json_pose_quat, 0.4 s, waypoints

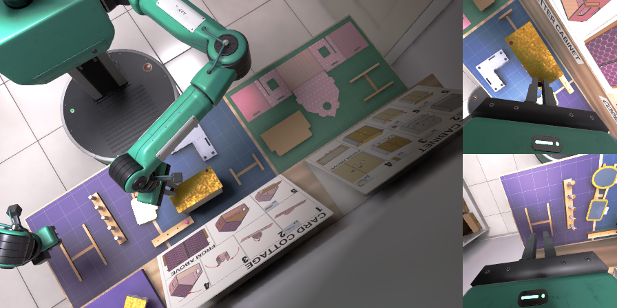R 584 -293 196, -1 0 -100, 0 100 0, 15. L 627 57 194, 24 24 -94, 71 -70 0, 10. Base. Camera 821 137 1288, -17 10 -98, 53 85 0
{"right": {"position": [0.584, -0.293, 0.196], "rotation": [0.003, 0.002, -1.000, -0.002], "gripper": 0.015}, "left": {"position": [0.627, 0.057, 0.194], "rotation": [0.065, -0.908, -0.382, -0.161], "gripper": 0.010}, "base": [0.000, 0.000, 0.000]}

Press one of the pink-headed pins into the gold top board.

{"right": {"rotation": [0.001, 0.002, -1.000, -0.004]}, "left": {"position": [0.628, 0.055, 0.190], "rotation": [0.065, -0.907, -0.384, -0.162], "gripper": 0.000}}
